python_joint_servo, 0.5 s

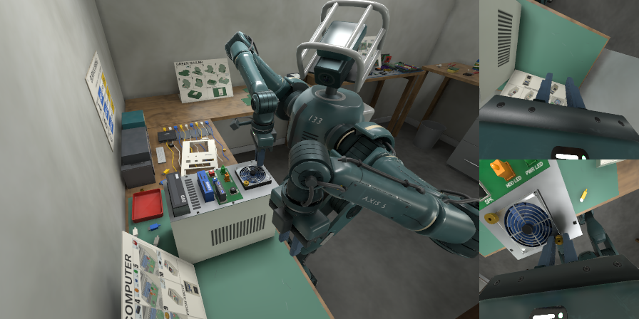R joints 134 5 -106 106 -48 71 98, 307 49 274, 0 0 -100, -20 -98 0, 16. L joints 127 70 -103 99 106 -110 38, 400 390 326, 0 0 -100, -14 99 0, 27. Torso joints 339. Base. Camera 607 616 759, -30 -74 -60, -93 36 2
right.servo_j([2.341, 0.089, -1.856, 1.844, -0.840, 1.244, 1.709])
right.gripper.move(0.016)
left.servo_j([2.223, 1.229, -1.793, 1.732, 1.857, -1.926, 0.671])
left.gripper.move(0.027)
torso.move(0.339)
base.move(0.000, 0.000, 0.000)

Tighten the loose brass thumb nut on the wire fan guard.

right.servo_j([2.564, -0.004, -2.064, 1.848, -0.580, 1.080, 2.638])
right.gripper.move(0.010)
left.servo_j([2.222, 1.228, -1.793, 1.732, 1.857, -1.924, 0.671])
